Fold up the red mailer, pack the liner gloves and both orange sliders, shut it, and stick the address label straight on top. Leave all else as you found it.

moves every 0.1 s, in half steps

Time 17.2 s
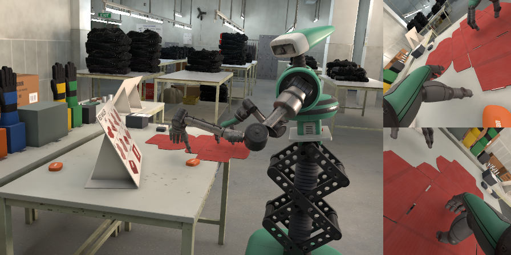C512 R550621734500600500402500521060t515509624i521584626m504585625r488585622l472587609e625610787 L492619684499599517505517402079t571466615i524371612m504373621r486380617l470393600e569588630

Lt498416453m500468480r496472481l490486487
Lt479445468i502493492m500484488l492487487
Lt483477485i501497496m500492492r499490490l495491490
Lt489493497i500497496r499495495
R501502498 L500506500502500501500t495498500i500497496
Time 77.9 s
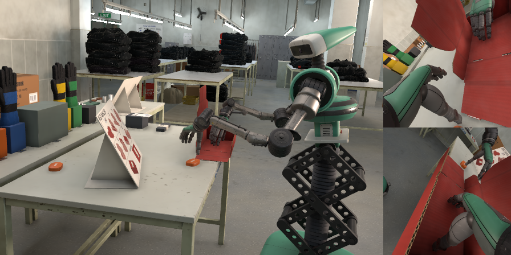C512 R544627755490599502466498406096t515488623i521607624m503612625r487607622l472604602e634597792 L507617687491598518539520410096t515512623i521394624m504394625r487393622l471396602e592591622

Rm500499501
Ri500499501m501497501
Rm501496501
Rm501495502
Rm501494501
Rt501504501m502493502
Rm502492502
Rm502491502
Rt500505501m502491502
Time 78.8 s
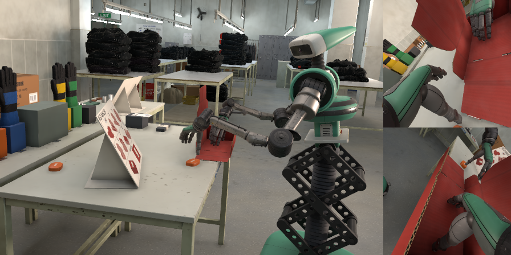C512 R544627755490599502465498406096t516488622i521605625m503610625r487607622l472604602e634597791 L507617687491598519539521410096t515512623i521394624m504394625r487393622l471396602e592591622

Rm502490502
Rm502489503
hold
Ri500501500m502488503
Ri500502499m502487502
Rm502486502
hold
Ri499501500m503485503
Rt500505501
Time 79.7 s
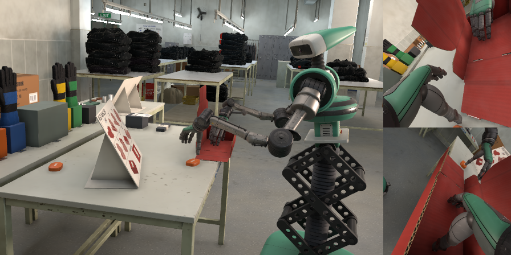C512 R544627755490599502465498406096t515488622i521607624m503610624r487607622l472604602e634597791 L507617687491598519539521410096t515512623i521394624m504394625r487393622l471396602e592591622

Rm503484503
Ri500499500
Rm502483502
L498504514t500491501i500509501m500505500r500505500l501503502
Rt499505500m502482502 L495514548500504500500t500485501i500515501m500510500r500510500l501507504
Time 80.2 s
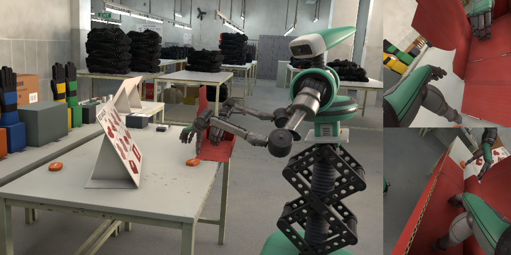C512 R544627754490599502465498406096t515488623i521606624m504607625r487607622l472604602e634597791 L507617688491598519539521410096t515511623i521396624m504394625r487394622l472396602e591591622

L504518568500506500500t500484501i500516501m500512500r500511500l501508504
L531512552500502500500t500487500i500513500m500512500r500511500l500508504
Rt500504501m502485503 L557504529500498500500t500487500i500513500m500512500r500511500l500509504
L568502514500492500500t500486500i500513500m500512500r500511500l500508503
L567502518500488500500t500486500i499500500m500512500r500511500l500511502
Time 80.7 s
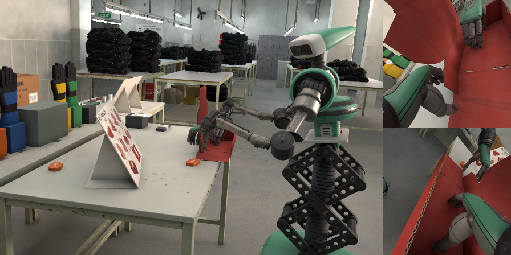C512 R544627754490599501465498406096t515488622i521606624m504605625r487607622l472604602e634597791 L517619698491598519540521411057t515488624i521419625m504413625r487412622l472409609e596594622

L565502532501488498500t500488500i500496500m500512500r500512500l500512500
Rm502487502 L556502546501486498500t500491500m500512500r500512500l500511500
L546502558500480500500t500492500m500512500r500512500l500510499
Rm501488502 L532502565500474500500t500496500i501501500r500509500l500508500e515534540
Rt500505501 L514502570498470499500t500495499i500507500m500501500r500502500l500503500e507540561
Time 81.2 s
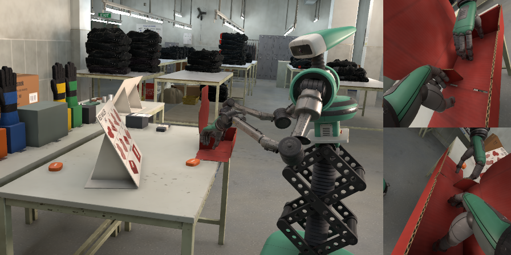C512 R544627754490599501465498406096t515488622i521606624m504605625r487607622l472604602e634597791 L531619710488598518555521419035t515474624i521417625m504431625r487430622l472426609e604600624

L496502571498466499500t502481494i500516498m500503498r500501500l500502500
L479500570500464500500t504467486i500523496m500508497l500501500
Rm502488502 L474502556500470500500t504465484i500522495m500510497r500502500l500503500
L484500530500484500500t503477488i500516496m500510497r500503500l500504500
Rm502489502 L497502501500500500500t501490496i500510497m500507498r500502500l500504500
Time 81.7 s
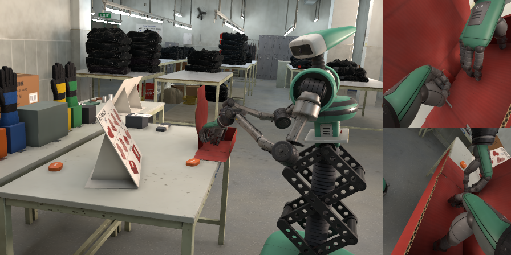C512 R544627755489599501465498406096t515489622i521606624m504604625r487607622l472604602e634597791 L528619725485598514574521436000t518444614i521438623m504441622r488434622l472430609e603607641

Rm502491502 L513504473497518501500t497527511i500497503m500495503
Rm502493502 L526504453498530499500i500498502
Rt501504501m502495502 L531502446500534500500i500498502m500491504
Rm502496502 L528500445500534500500m500495502
Rm502498502 L518502442501534498500m500499501
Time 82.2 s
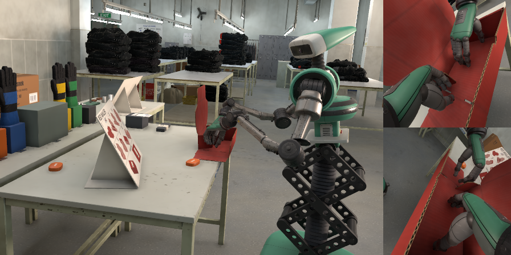C512 R544626755489599501465498406096t515489622i521606624m504601626r487607622l472604602e634597791 L535619714487598517557521420020t515470624i521436625m504435625r488435622l472433609e606601625

Rm502499502 L509502438499534497500
Rm503500502 L503502435499534497500
Rm503501502 L500500429501534498500
Rm502502501 L493498420500532500500e509468460
Rt501503501m502502501 L488496411500532500500e507474470
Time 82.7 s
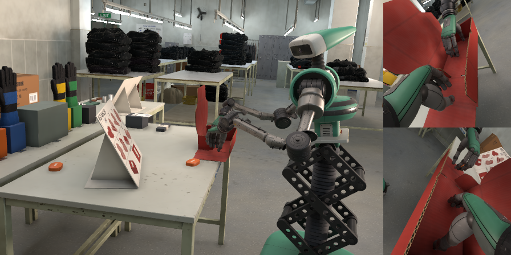C512 R544626755489599501465497406096t515490623i521606624m504602626r487607622l472604602e634597792 L536619696493598520530521407020t515471625i521436625m504435626r488435622l472433609e608591611

Rm502503501 L485498407501532498500
Rm502504501 L498498418499530497500
Rm502505501 L541500444499522497500
Rm502506501 L577502467498516499500
Rm502507500 L591504478498514499500
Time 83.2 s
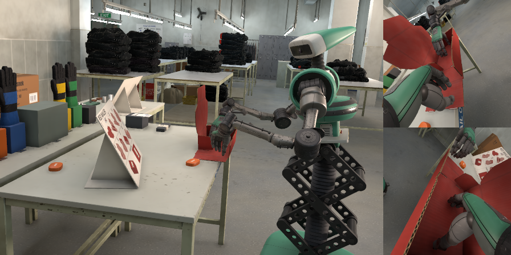C512 R544626755489599501465498406096t515490623i521606624m505602626r487607622l472604602e634597792 L541618678498598521509522403020t515471625i521436625m504435626r488435622l472433609e615587604

Rm502508500 L592504483499514497500
Rt502501500m502508499 L586504489499512497500
Rm502509499 L574506507499510497500
L546508548
Rt502502501m501509499 L517508574
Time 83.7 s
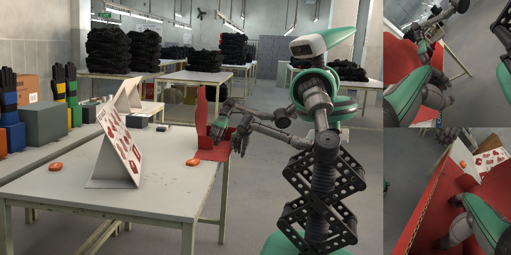C512 R544626755490599502465498406096t515491623i521606624m505606626r487607622l472604602e634597792 L564619679500598521499521402020t515471625i521436625m504436626r488435622l472433609e630587603

L486506568
L464502549
Rt503502501 L449500534
L443500529500500500500
Rt503501500m500504500 L443502533
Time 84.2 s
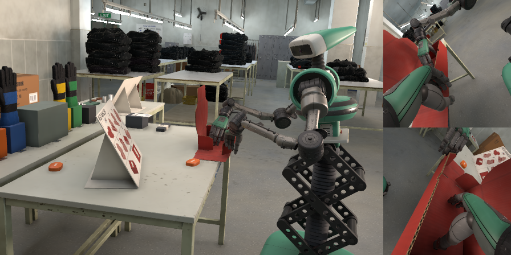C512 R544627755490599503465499406096t515491623i521606624m505609625r487607622l472604602e633597792 L556619692500598521498521402020t515471625i521436625m504436626r488435622l473433609e615589606

Rm500503500 L449502543
Rm500502500 L457502551
L465500557
Rm500501500 L472500560
Rt504502501m500501501 L481502561m500499499
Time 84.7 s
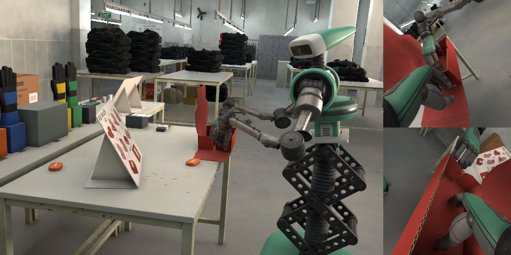C512 R544627755490599503465499406096t515490623i521606624m504609625r487607622l472604602e633597792 L546619705500598521498521402020t515471625i521436625m504436626r488435622l472433609e601592616

Rm500500501 L496502562
L515502558
Rm500500501 L534502546i500498501
Rt504502500 L536500532m500500501
Rm499499501 L521500516
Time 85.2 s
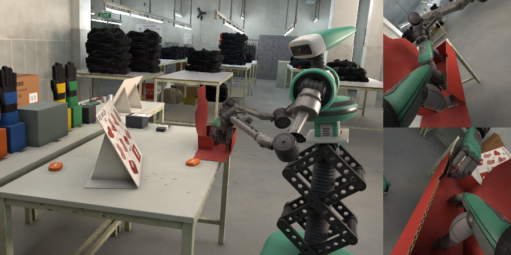C512 R544627755490599502466499406096t515490623i521606624m504608625r487607622l472604602e633597791 L551619718500598521498521402021t515471625i521435626m504435625r488435622l472433609e598596622

L500490504
Rt504502501m499498502 L478462499
L468434494
Rt505503501m500497502 L474420486i500500499
L486432469503500499500e488482488
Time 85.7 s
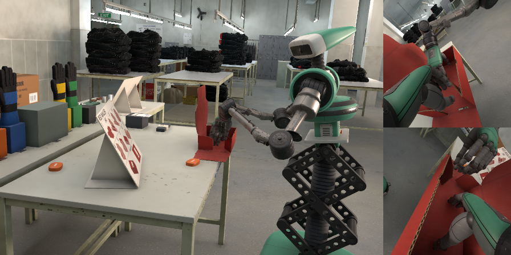C512 R544627755490599502466498406096t515490623i521606624m504608625r487607622l472604602e633597791 L547607718500598521498521402021t515471625i521435626m504435626r488435622l472433609e593593623

Rt505502500 L496464446509500500500e527490466
Rm499497501 L501494426516502499500e556496451
Rm499496501 L505504418519502498500e566500451
L503506418518502499500
L504506420518502499500
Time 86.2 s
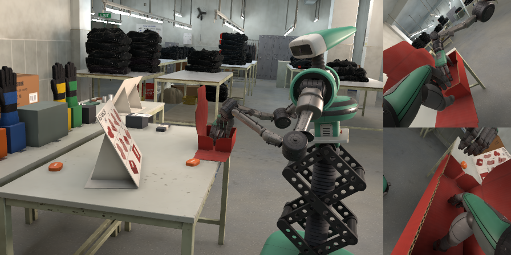C512 R544627755490599502466499406096t515489622i521606624m504608625r487607622l472604602e633597791 L548602699500594534498534406021t515471625i521435625m504435626r488435622l472433609e605592612

Rm500495502 L502506433516502499500
L500504462
hold
Rm500494502
L497504501
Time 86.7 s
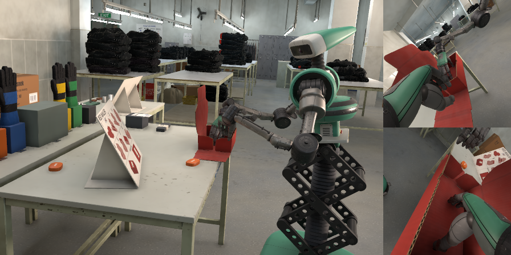C512 R544627755490599502466498406096t515489622i521606624m504608625r487607622l472604602e633597791 L549603691501591541497541409021t515471625i521435625m504435626r488435622l472433609e613593611

hold
Rm499493502
hold
hold
hold
Rm500492502
hold
hold
hold
Rm500491502
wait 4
Rt504503500m499490502
hold
Rt504503501
hold
hold
Rm500490503
hold
hold
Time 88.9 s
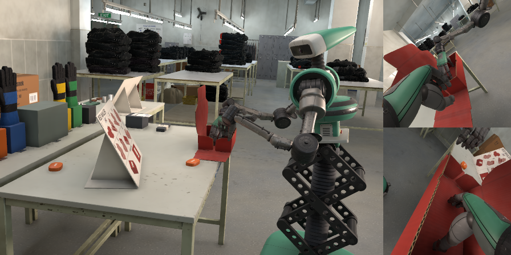C512 R544627754490599502466498406096t515488622i521606624m503607625r487607622l472604602e633597791 L549603691501591540497540409021t515471625i521435625m504435626r488435622l472433609e613593611

hold
Rm501490502
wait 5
Rm500490502 L498526462513502500500t500505500i500495501m500495500r500494500l500495500
L497550421527502499500t500511500i500489501m500489500r500489500l500489500
L498562404532502497500t500516500i500484500m500484500r500488500l500486500
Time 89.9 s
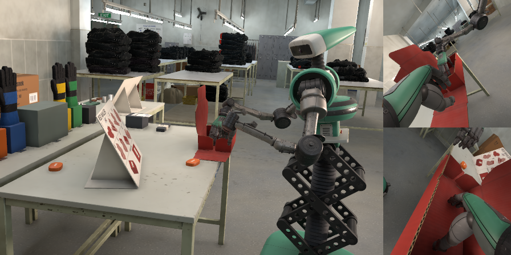C512 R544627754490599502466498406096t515489622i521606624m504607625r487607622l472604602e633597791 L548607683502587549496549413029t515475625i521431626m504431626r488430622l472428609e619595612

L498562404532504497500t500516500i500485500m500485500r500487500l501487500
L498564404532504497500r500489500
L498566409532502497500
L499574427532502497500l499497500
L499584449532502497500l499498500
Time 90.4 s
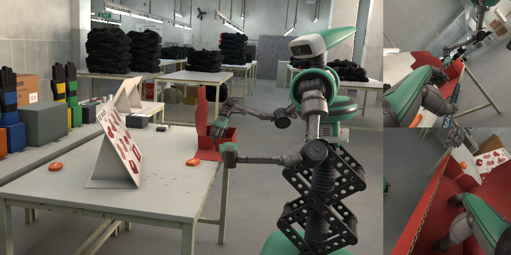C512 R544627754490599502466498406096t515489622i521606624m504607625r487607622l472604602e633597791 L548624660504568573496573432060t515491625i521416626m504416626r488415622l473415609e622600616

Rm500490501 L497598477532502497500
L499604506532502497500
L504580548525502498500
L509542577513500500500
R504522506 L507486567
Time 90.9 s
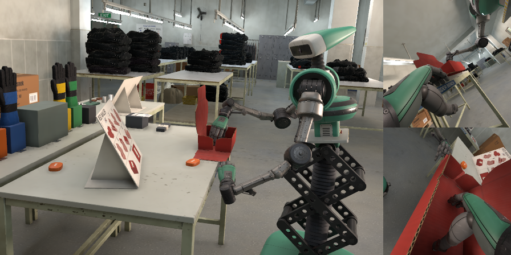C512 R544627754490599502466498406096t515488622i521606624m504606625r487607622l472604602e633597791 L550644666506548588497588453060t515491625i521416626m504416626r488415622l472413609e613606629

L500438544496500500500e544504491
Rm500490503 L491416533487500500500
L487418538479500502500
L477426551475500502500
Rm501490502 L465438561478500501500
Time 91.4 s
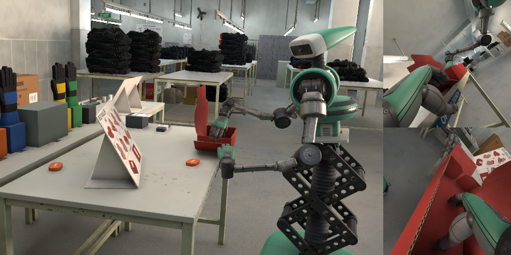C512 R544627755490599502466498406096t516489622i521606624m502606625r487607622l472604602e633596791 L548625677505559580495581441060t515491625i521416626m505416626r488415622l472413609e621605625

Rm503490502 L459458560489500504500
L461476552501502507500m499499500
Rm504490502 L462482549507504508500
L463482547507504508500m500498500
L468482549508504506500m500497499
